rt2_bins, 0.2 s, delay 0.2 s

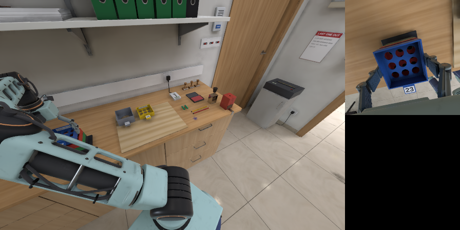R 624 126 135, 0 0 -100, -42 -91 0, 109. Base. Camera -28 69 597, 46 -58 -67, -78 -62 0

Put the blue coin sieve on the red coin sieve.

0 128 128 123 128 128 128 71 128 128 128
